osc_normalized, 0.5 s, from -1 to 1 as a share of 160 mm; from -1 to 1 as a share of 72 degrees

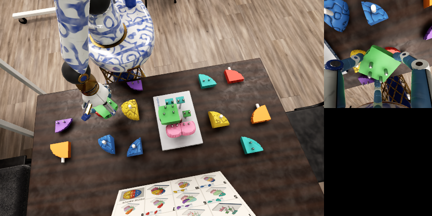R 333 -134 881, 1 0 -100, -91 -41 -1, 78, tips 0 -45 146, 41 23 146, -43 24 146. Base. Camera 707 -29 1566, -36 14 -92, 43 90 -3

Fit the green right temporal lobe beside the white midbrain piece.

[0.448, 0.729, 0.220, -0.001, 0.000, 0.280, 0.11, 0.000, 0.000, 0.000, 0.000, 0.000, 0.000, 0.000, 0.000, 0.000, 0.000, 0.000, 0.000]
